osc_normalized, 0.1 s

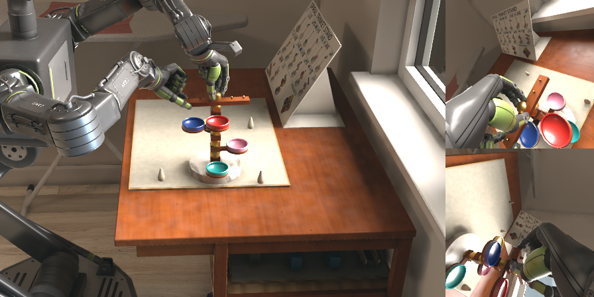R 423 -19 217, 73 16 -67, -21 98 1, 9, tips 16 31 124, 17 64 125, 7 45 62, -11 43 56, -22 42 51. L 494 -4 236, 0 1 -100, -35 -94 -1, 17, tips 16 -31 124, 24 -63 125, 5 -62 124, -10 -40 62, -21 -39 55. Base. Camera 609 -1557 982, -5 86 -50, 100 7 2

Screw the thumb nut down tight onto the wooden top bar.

[0.000, 0.002, 0.000, 0.000, 0.000, 0.000, 1.00, 0.000, 0.000, 0.000, 0.000, 0.000, 0.000, 0.000, 0.000, 0.000, 0.000, 0.000, 0.000, 0.000, 0.000, 0.000, 0.000, -0.001, 0.006, 0.001, -0.008, -0.283, 0.96, 0.000, 0.000, 0.000, 0.000, 0.000, 0.000, 0.000, 0.000, 0.000, 0.001, 0.002, -0.016, -0.004, 0.000, -0.009, 0.000, 0.000, 0.000]
